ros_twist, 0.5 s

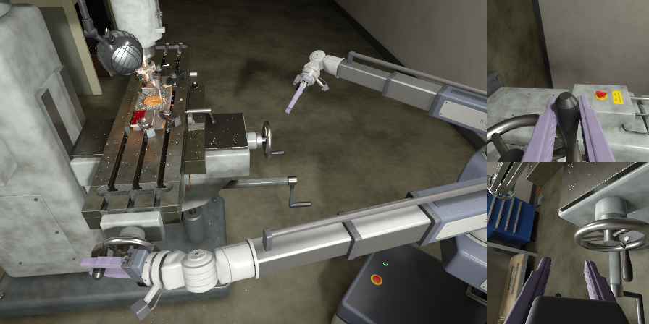R 752 13 884, -5 86 -51, 44 -44 -79, 42. L 666 882 954, 84 49 -22, 16 16 97, 24. Camera 205 952 1551, 48 -58 -66, -77 -64 0

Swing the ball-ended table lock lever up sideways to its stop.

right_twist: {linear: {x: 0.000, y: 0.000, z: 0.000}, angular: {x: 0.00, y: 0.00, z: 0.00}}
right_gripper: {position: 0.042}
left_twist: {linear: {x: 0.051, y: 0.053, z: -0.152}, angular: {x: -0.52, y: 0.52, z: 0.00}}
left_gripper: {position: 0.019}
